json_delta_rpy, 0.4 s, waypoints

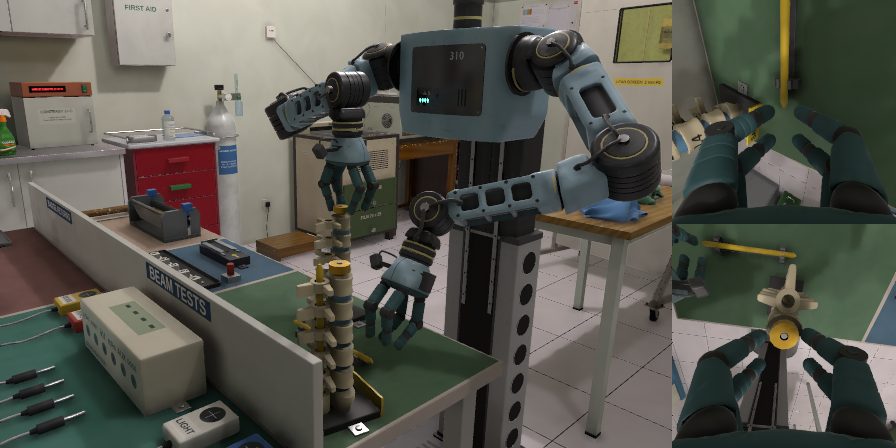R 376 -19 239, 0 0 -100, 16 -99 0, 35, tips 18 -26 131, 19 25 133, -19 30 131, -19 -30 131. L 471 193 63, 49 2 -87, -87 -4 -49, 19, tips 19 18 131, 19 -17 131, -19 -17 131, -19 17 131. Base. Camera 1064 781 484, -61 -74 -26, -77 64 0

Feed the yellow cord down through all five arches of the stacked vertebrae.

{"right": {"position": {"x": 4.1, "y": -7.2, "z": 0.4}, "rotation": {"roll": 0.2, "pitch": -0.1, "yaw": 24.3}, "grip": 0.34, "thumb": {"thumb_x": 0.0, "thumb_y": -1.0, "thumb_z": 0.0}, "index": {"index_x": 0.0, "index_y": 2.0, "index_z": -1.7}, "middle": {"middle_x": 0.0, "middle_y": -2.2, "middle_z": 0.1}, "ring": {"ring_x": 0.0, "ring_y": 3.4, "ring_z": 0.0}}, "left": {"position": {"x": 0.1, "y": -0.4, "z": 0.1}, "rotation": {"roll": -0.3, "pitch": -0.4, "yaw": 0.0}, "index": {"index_x": 0.0, "index_y": -0.3, "index_z": 0.1}, "middle": {"middle_x": 0.0, "middle_y": -0.3, "middle_z": 0.2}, "ring": {"ring_x": 0.0, "ring_y": 0.4, "ring_z": 0.1}}, "base": {"forward": 0.0, "left": 0.2, "turn_left": 0.0}}
